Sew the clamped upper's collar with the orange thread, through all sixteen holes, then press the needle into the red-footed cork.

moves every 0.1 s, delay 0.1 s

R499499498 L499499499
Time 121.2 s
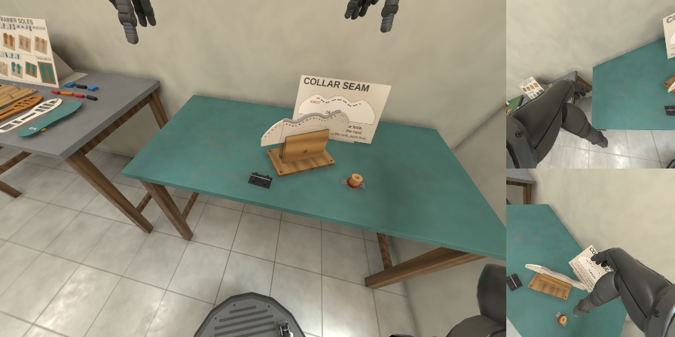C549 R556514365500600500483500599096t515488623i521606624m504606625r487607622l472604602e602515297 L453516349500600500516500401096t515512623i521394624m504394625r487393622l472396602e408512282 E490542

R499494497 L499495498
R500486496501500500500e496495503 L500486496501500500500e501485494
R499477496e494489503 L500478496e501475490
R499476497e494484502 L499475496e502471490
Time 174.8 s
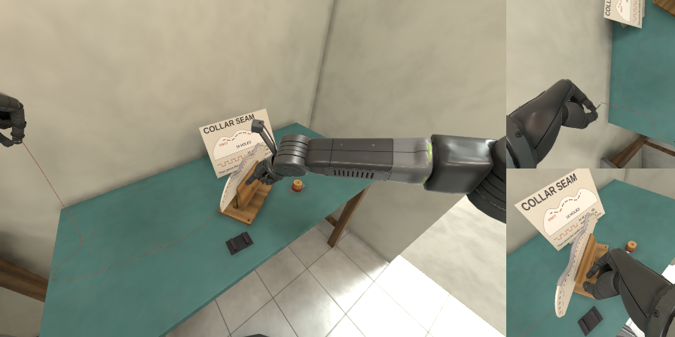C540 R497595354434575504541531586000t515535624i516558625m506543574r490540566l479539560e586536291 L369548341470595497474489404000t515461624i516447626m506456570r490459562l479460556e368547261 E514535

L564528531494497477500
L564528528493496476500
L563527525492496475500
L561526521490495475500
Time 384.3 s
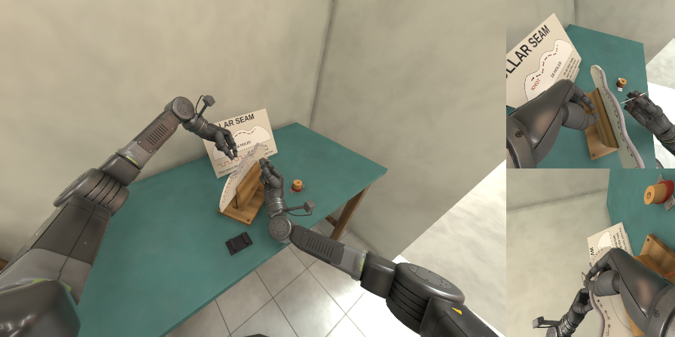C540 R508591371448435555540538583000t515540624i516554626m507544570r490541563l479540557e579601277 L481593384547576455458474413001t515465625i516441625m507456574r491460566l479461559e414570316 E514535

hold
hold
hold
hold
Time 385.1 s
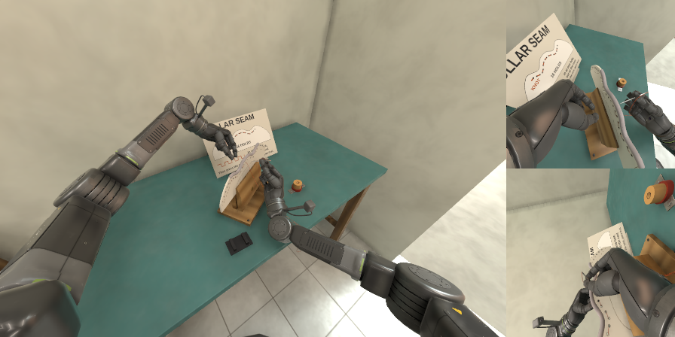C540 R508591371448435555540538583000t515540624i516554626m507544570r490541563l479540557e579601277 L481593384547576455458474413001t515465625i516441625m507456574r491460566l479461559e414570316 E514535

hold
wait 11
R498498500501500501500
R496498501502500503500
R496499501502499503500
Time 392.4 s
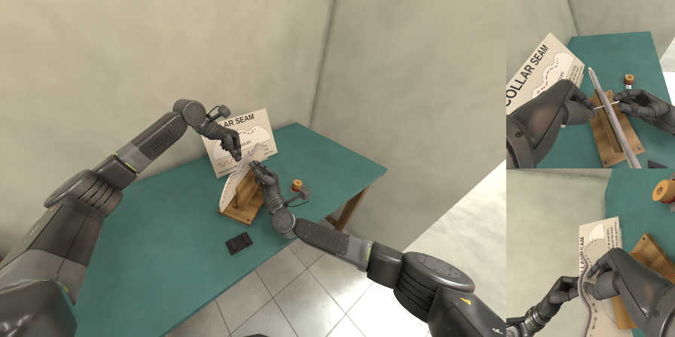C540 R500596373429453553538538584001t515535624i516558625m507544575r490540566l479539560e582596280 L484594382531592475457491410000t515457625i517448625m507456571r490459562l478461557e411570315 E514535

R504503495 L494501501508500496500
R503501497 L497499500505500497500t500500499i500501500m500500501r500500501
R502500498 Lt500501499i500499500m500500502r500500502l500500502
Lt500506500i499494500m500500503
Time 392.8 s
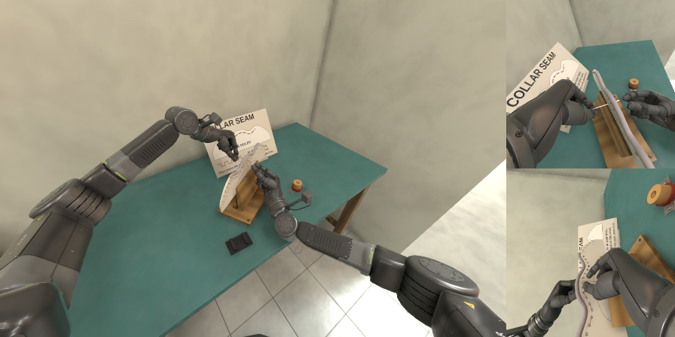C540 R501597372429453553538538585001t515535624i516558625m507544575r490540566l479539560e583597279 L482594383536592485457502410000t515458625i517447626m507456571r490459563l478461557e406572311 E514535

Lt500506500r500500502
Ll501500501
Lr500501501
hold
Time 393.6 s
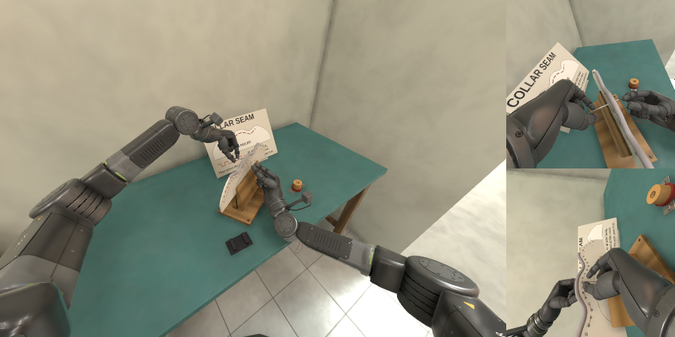C540 R502597372429453553538538584001t515535624i516558625m507544575r490540566l479539560e584597279 L483594383534593485457502410000t515464625i516442626m507456574r490460566l479461560e406572311 E514535

L515496492507500514500
L513496493507500514500
L511496494506500512500
L508496495504499509500
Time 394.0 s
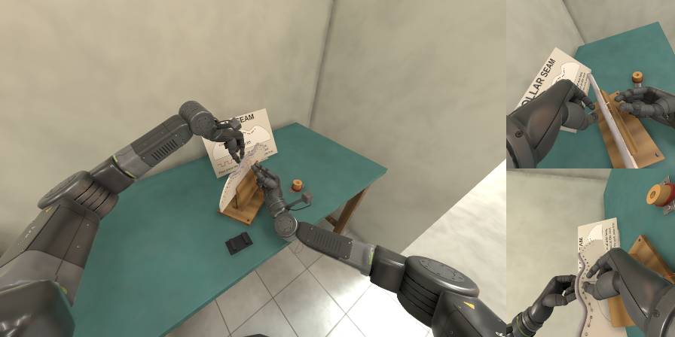C540 R501597372429453553538538585001t515535624i516558625m507544575r490540566l479539560e583597279 L487594381516599494456502410000t515464625i516442626m507456574r490460566l479461560e409570314 E514535

L506497496503499506500
L504498497502500504500
L502499498
hold
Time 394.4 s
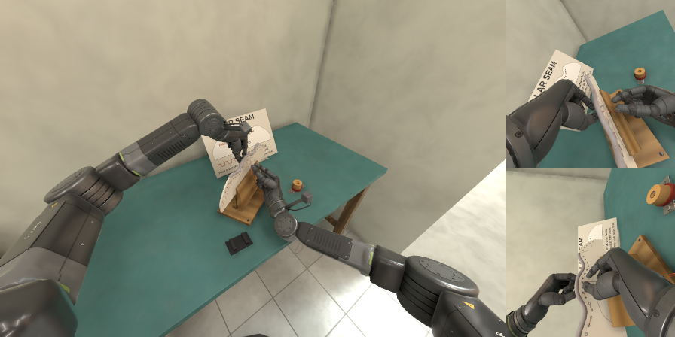C540 R501597372429453553538538584001t515535624i516558625m507544575r490540566l479539560e583597279 L489593380508600498457502410000t515464625i516442626m507456574r490460566l479461560e412568316 E514535

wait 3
L500497499t500496500i500503500
Lt500494500i500505500
Lt501494500i501505500
Lt501495500i501506500
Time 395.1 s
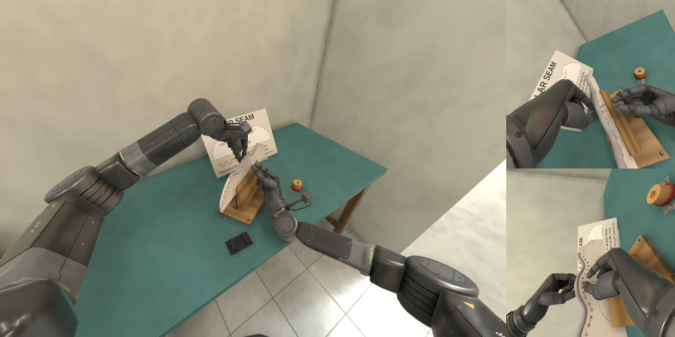C540 R501597372429453553538538585001t515535624i516558625m507544575r490540566l479539560e583597279 L489593380508600498457502410000t515461625i516444626m507456574r490460566l479461560e412568316 E514535

Lt501496499i501504499m500500499r500500499l500500499
Lt500496498m500500498r500500498l500500498
Lm500500497r500500497
L499499499l500500498
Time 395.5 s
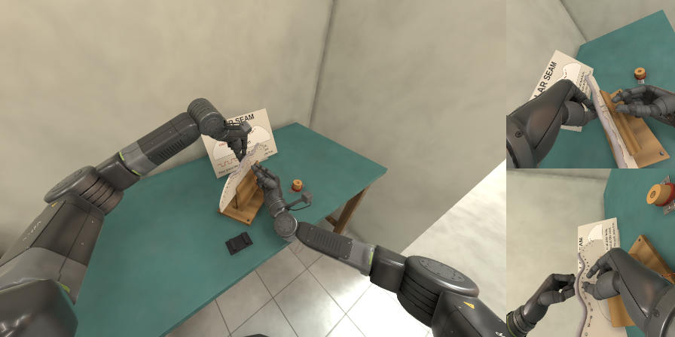C540 R501597372429453553538538585001t515535624i516558625m507544575r490540566l479539560e583597279 L489593380508600498457502410000t515459625i517446626m507456573r490460565l479461559e412568316 E514535

R502498499 L497499500
R507497500501499502500 L494500502e495497498
R513494502501498504500 L492501503
R514492506502493505500e509492501 L490501504
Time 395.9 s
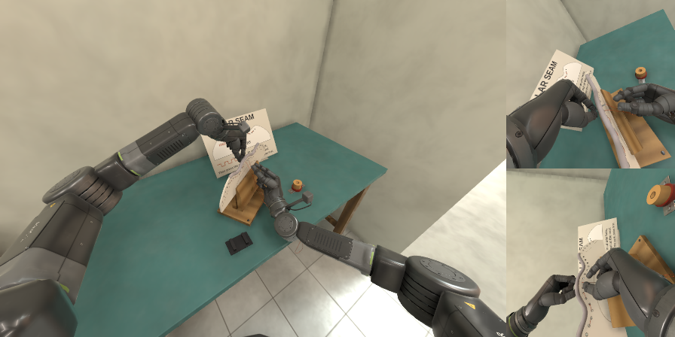C540 R502597372430452552537538585001t515535624i516558625m507544575r490540566l479539560e584597279 L487593380508600498457502410000t515459624i517446626m507456571r490460563l479461557e411567315 E514535

R511489509502488503500 L488501505
R508491508501486497500 L481500507
R505495503499486490500 L473500507
R503497499499488486500 L462501500499499501500
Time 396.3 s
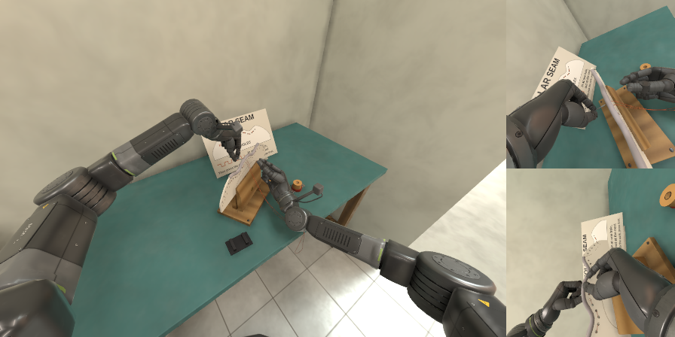C540 R506594375425449542525537590001t515535624i516558625m507544575r490540566l479539560e588593280 L482594383508600498457502410000t515459624i517446626m507456571r490460563l479461557e408567314 E514535

R502497498498489484500 L452503492498499502500
R501497499498490483500 L446505486497499503500
R501496500498492482500 L444504485497499504500
R502496501497493482500e509472507 L444504484497498505500
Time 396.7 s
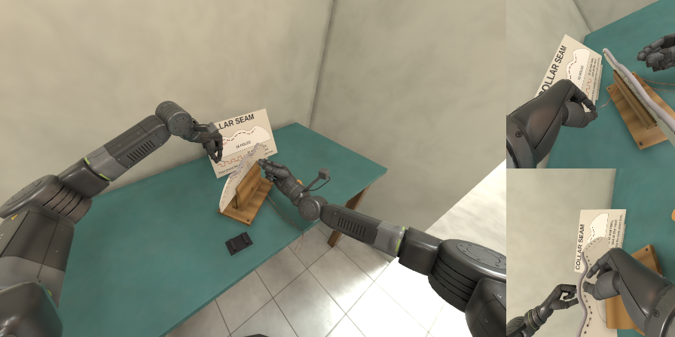C540 R506594374410467530518535592001t515535624i516558625m507544575r490540566l479539560e594584281 L464595381506600496458499409000t515459624i517446626m507456571r490460563l479461557e397567307 E514535

R502495500497493482500e507470507 L445503484497498506500
R502495501497493482500e505469507 L444503483497498506500
R501495500497494482500 L445502483498498506500
R501495500496494482500 L445502482498497507500
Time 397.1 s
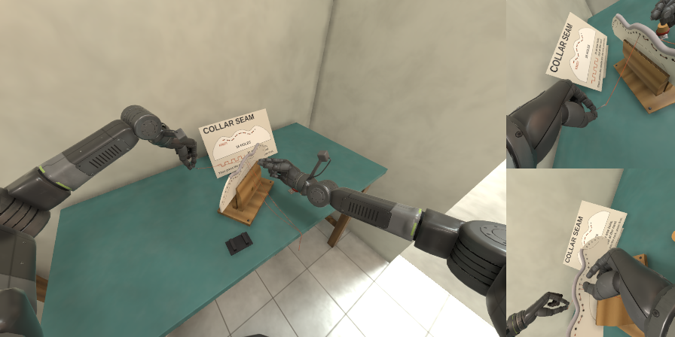C540 R507594375403492521517534592001t515535624i516558625m507544575r490540566l479539560e598572284 L441597375499600492460492409000t515459624i517446626m507456571r490460563l479461557e385564296 E514535

R500493500496495482500 L445501481498497508500
R501495499496495482500e494463508 L445500480497497508500
R501494499496495481500e492463507 L445499479497498508500
R500496498495496481500e490469506 L446498479497497509500
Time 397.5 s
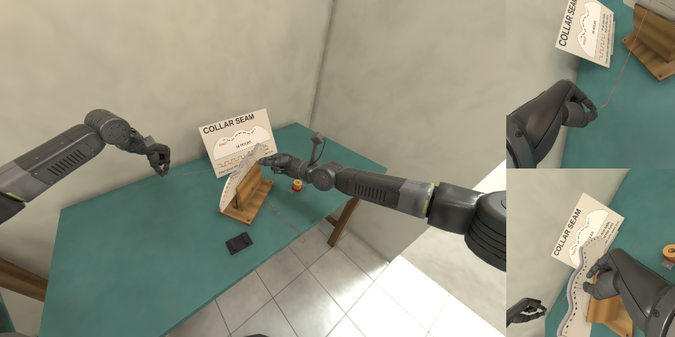C540 R507593375402517514519535592001t515535624i516558625m507544575r490540566l479539560e597557287 L418598368490599489465486407000t515459624i517446626m507456571r490460563l479461557e377560284 E514535

R501495499495497481500e487468506 L446498477497497510500t501497499r500500499
R501496499495498482500 L447497477498497510500
R500496498495498482500 L447496476498498510500
R499497498495499481500 L448495475497498510500
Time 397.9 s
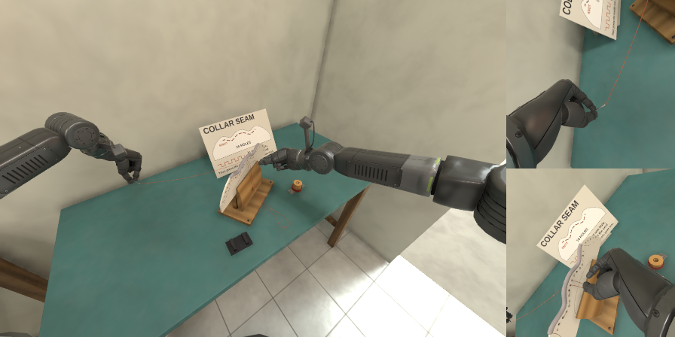C540 R508593375410542508524535590001t515535624i516558625m507544575r490540566l479539560e593545289 L396598359478596485471479407000t515459624i517446626m507456571r490460562l479461557e371554272 E514535

R499496499495501481500 L448494474497497511500
R498496500496502482500 L448493473497497511500
R498497499496502483500 L449492473497498511500e495489475
R499497499497503486500 L450491472497498511500
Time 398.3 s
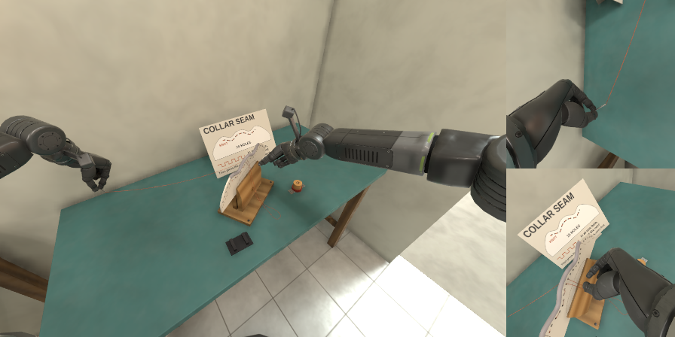C540 R507593375423564504533534588001t515535624i516558625m507544575r490540566l479539560e585535291 L375596349465592480478471407000t515459624i517446626m507456571r490460562l479461557e368548261 E514535

R499497500498503490500 L451490471497497511500
L451488470497497511500
R501498499500500498500 L452487470496497511500
R501498499 L453486470496497511500
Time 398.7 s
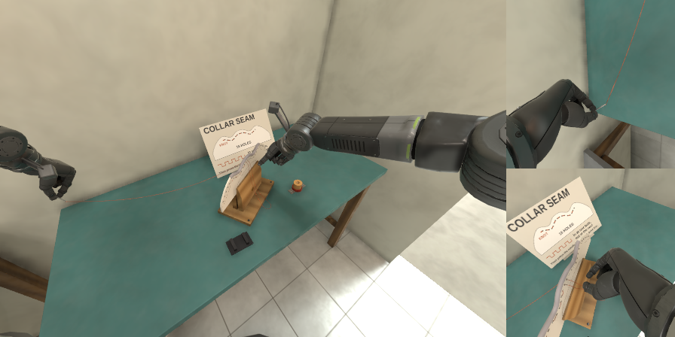C540 R507593375434575504541532586001t515535624i516558625m507544575r490540566l479539560e578530292 L354593338453585475485465408000t515459624i517446626m507456571r490460562l479461557e367543251 E514535

L454486469496498511500
L454485469497498511500
L454484468497498512500e502491480
L455482467496497512500e502493482
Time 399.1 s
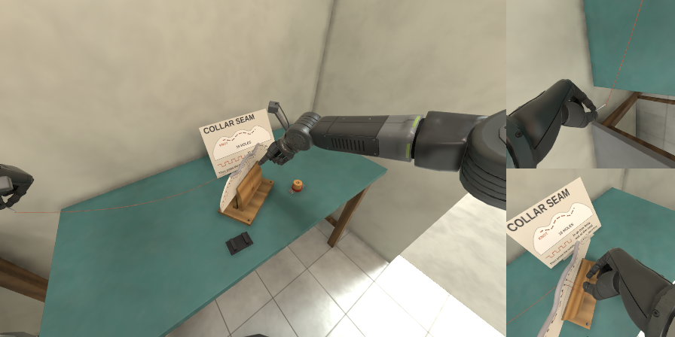C540 R507593375434575504541531586001t515535624i516558625m507544575r490540566l479539560e578529292 L334587326442575469494458409000t515459624i517446626m507456571r490460562l479461557e367538243 E514535

L456481467495497512500
L457481467495497512500
L458481466495498512500
L458480464495498512500
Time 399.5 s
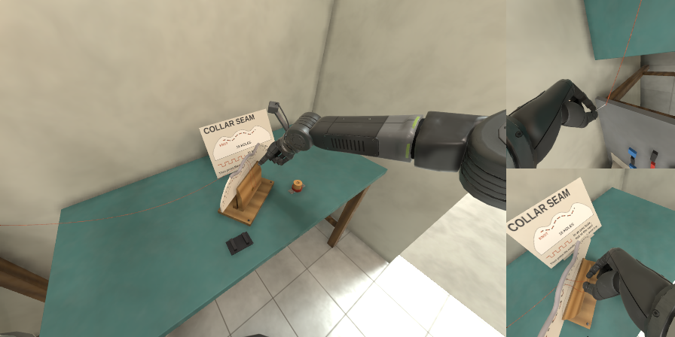C540 R507593375434575504541531586001t515535624i516558625m507544575r490540566l479539560e578530292 L316580313432563463505453412000t515459624i517446626m507456571r490460562l479461557e368535236 E514535

L459479464494498512500
L459479464494497512500
L461479464493497512500
L462478463493497512500
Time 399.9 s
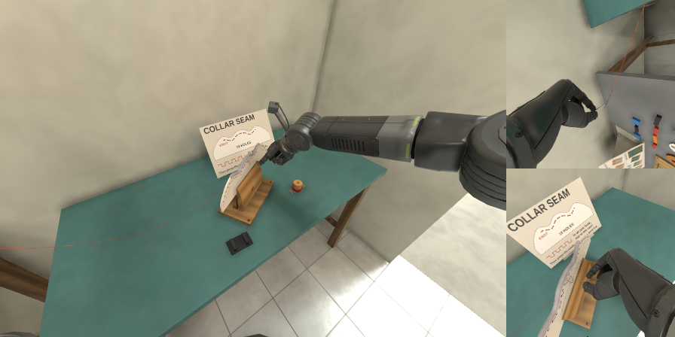C540 R507593375434575504541531586001t515535624i516558625m507544575r490540566l479539560e578530292 L298572298424548456516448416000t515459624i517446626m507456571r490460562l479461557e370530231 E514535

L462476462493498513500
L463476462493498513500
L464476461492498512500
L466475461493497512500e501500495
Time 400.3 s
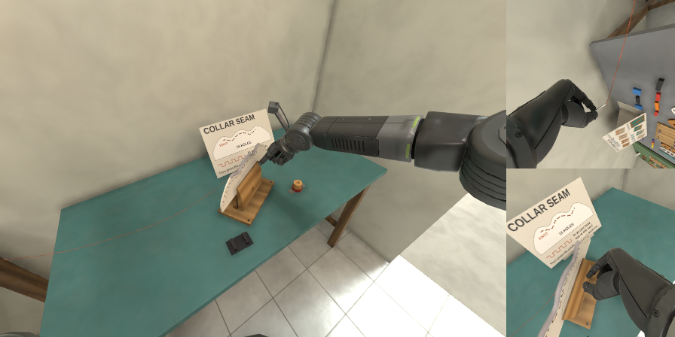C540 R507593375434575504541531586001t515535624i516558625m507544575r490540566l479539560e578530292 L282563283419530449528444422000t515459624i517446626m507456571r490460562l479461557e372527227 E514535

L466474460493497512500
L469476461495498511500
L472478463495498510500
L479482469497498509500
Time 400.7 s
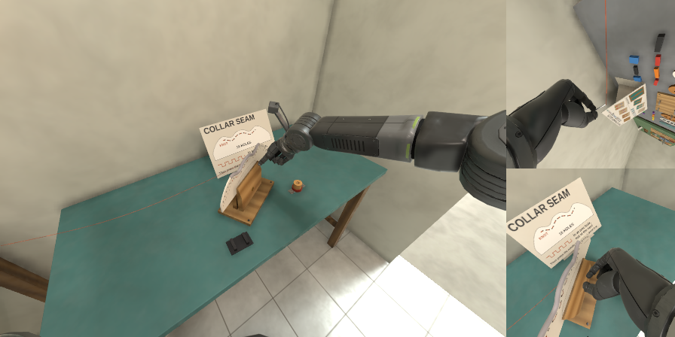C540 R508593375434575504541531586001t515535624i516558625m507544575r490540566l479539560e578530292 L268553267418512444540442429000t515459624i517446626m507456571r490460562l479461557e373527225 E514535

R501500500 L485486477498499506500
L493492488499500503500
L498496495
L501498500500500501500
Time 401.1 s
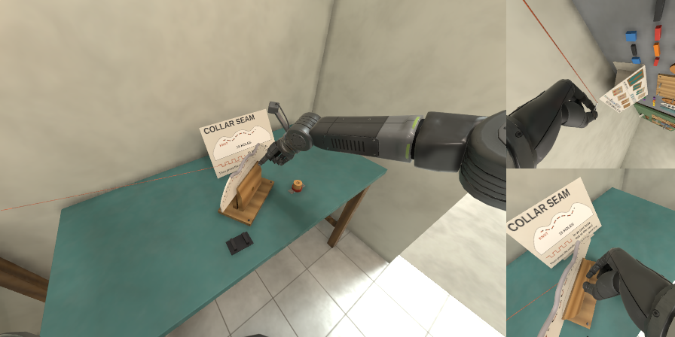C540 R508593375434575504541531586001t515535624i516558625m507544575r490540566l479539560e578530292 L261547257418503442546443432000t515459624i517446626m507456571r490460562l479461557e373527224 E514535

hold
L502499501
hold
hold
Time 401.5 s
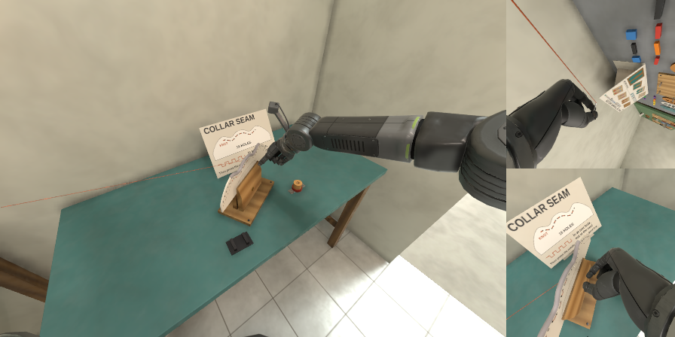C540 R508593375434575504541531586001t515535624i516558625m507544575r490540566l479539560e578530292 L261547257418502442547444432000t515459624i517446626m507456571r490460562l479461557e373527223 E514535

hold
R501500501 L502498501
L502498502
hold
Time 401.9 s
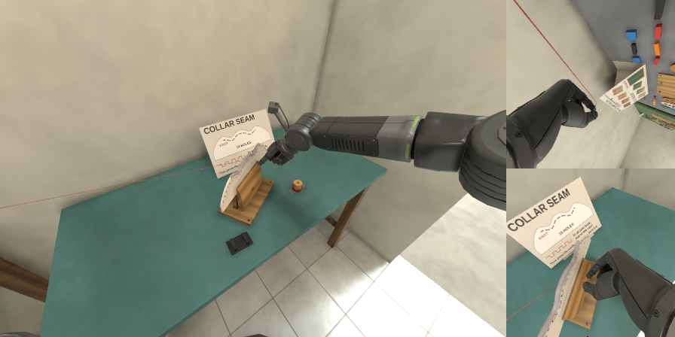C540 R508593375434575504541531586001t515535624i516558625m507544575r490540566l479539560e578530292 L261547257418502442547444432000t515459624i517446626m507456571r490460562l479461557e373527223 E514535

hold
hold
hold
hold
hold
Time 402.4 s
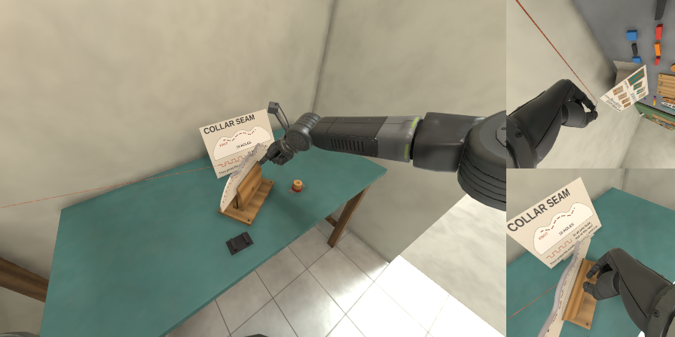C540 R507593375434575504541531586001t515535624i516558625m507544575r490540566l479539560e578530293 L261547258418502442547444432000t515459624i517446626m507456571r490460562l479461557e373527224 E514535

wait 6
L499498499
L497498498
L498498498
L501499500
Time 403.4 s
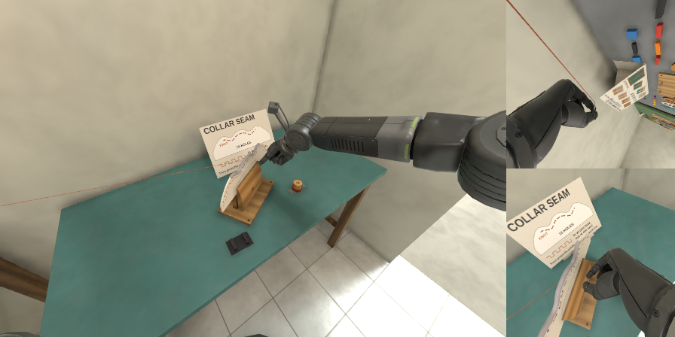C540 R507593375434575504541531586001t515535624i516558625m507544575r490540566l479539560e578530293 L260547258418502442547444432000t515459624i517446626m507456571r490460562l479461557e373527224 E514535

L509499507502498497500
L518500515505497494500
L530501526508495491500
R502500500 L538501532510494488500
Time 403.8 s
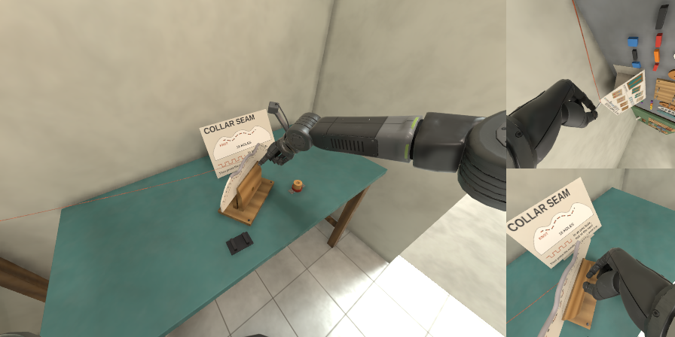C540 R508593376434575504541531586001t515535624i516558625m507544575r490540566l479539560e578530293 L265547261420509440545444430000t515459624i517446626m507456571r490460562l479461557e373526225 E514535

L543502537510494487500
L545503539510495486500
L546504540510495486500
L546505539510495486500
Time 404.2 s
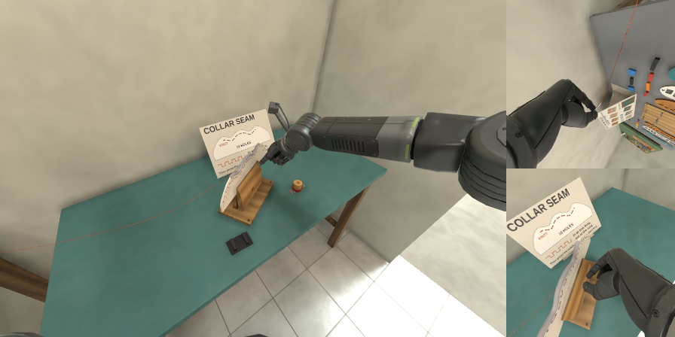C540 R508593375434575504541531586001t515535624i516558625m507544575r490540566l479539560e578530292 L282550276429532438541447426000t515459624i517446626m507456571r490460562l479461557e373524228 E514535

L546506537509495486500
L546507536509496486500
L547508536509496487500
L547509536508496487500
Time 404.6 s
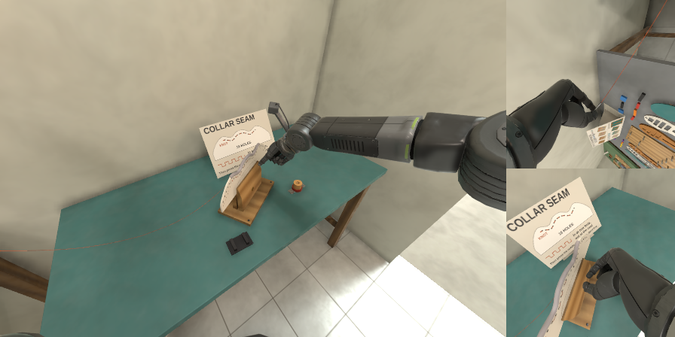C540 R508593375434575504541531586001t515535624i516558625m507544575r490540566l479539560e578530292 L300553291440552439535449422000t515459624i517446626m507456571r490460562l479461557e372524234 E514535

L546511534508496487500
L545512534508497486500
L546514533509496486500
L546515533509496486500
